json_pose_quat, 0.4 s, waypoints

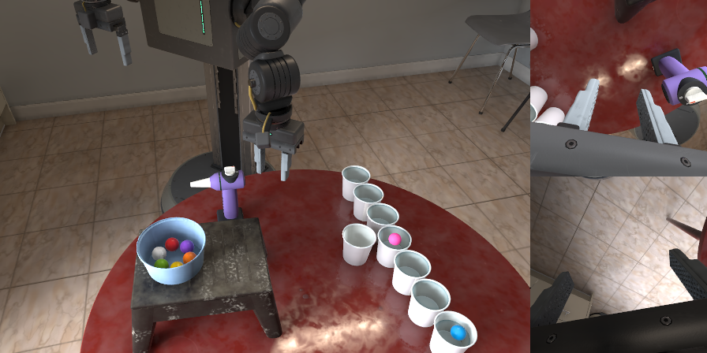R 455 41 298, 0 0 -100, 0 100 0, 110. L 508 540 180, 0 0 -100, 9 -100 0, 44. Camera 1097 883 734, -65 -40 -64, -52 85 0
{"right": {"position": [0.455, 0.041, 0.298], "rotation": [0.000, 0.001, -1.000, 0.001], "gripper": 0.110}, "left": {"position": [0.508, 0.540, 0.180], "rotation": [0.001, -0.999, -0.046, -0.001], "gripper": 0.044}}

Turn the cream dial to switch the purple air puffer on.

{"left": {"position": [0.514, 0.491, 0.192], "rotation": [-0.001, -0.982, 0.191, 0.002]}}
